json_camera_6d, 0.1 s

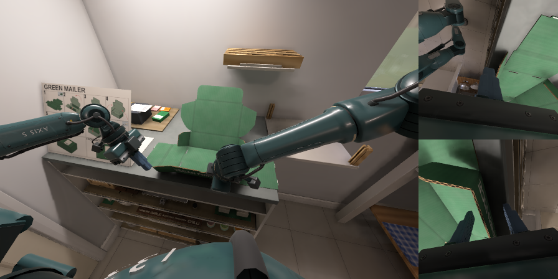R 28 132 498, -11 40 91, -19 89 -42, 56. L -214 92 488, 46 74 49, 21 -62 75, 0. Base. Head 12 40. Camera 462, 0 -77 -64
{"right": {"position": [0.028, 0.132, 0.498], "rotation": [0.976, 0.214, 0.022, -0.186, 0.890, -0.417], "gripper": 0.056}, "left": {"position": [-0.214, 0.092, 0.488], "rotation": [-0.864, 0.240, 0.442, 0.212, -0.624, 0.752], "gripper": 0.000}, "base": [0.000, 0.000, 0.000], "head": [0.203, 0.692]}

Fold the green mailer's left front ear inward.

{"right": {"position": [0.028, 0.132, 0.498], "rotation": [0.975, 0.220, 0.027, -0.189, 0.888, -0.418], "gripper": 0.016}, "left": {"position": [-0.214, 0.092, 0.488], "rotation": [-0.864, 0.240, 0.442, 0.212, -0.624, 0.753], "gripper": 0.000}, "base": [0.000, 0.000, 0.000], "head": [0.203, 0.692]}
